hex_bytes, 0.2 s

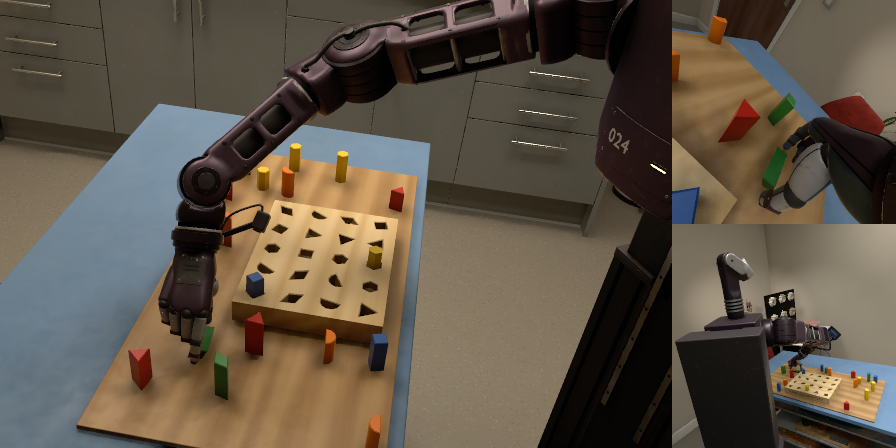R -124 648 644, 0 100 0, -6 0 -100, 40, tips 12 3 104, 12 75 105, 5 37 63, -8 34 55, -18 33 50. Base. Camera 675, 5 58 82, 100 -8 0

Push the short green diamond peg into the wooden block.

80080382580080080081A800800800800800800800800800800800800800800800800800800
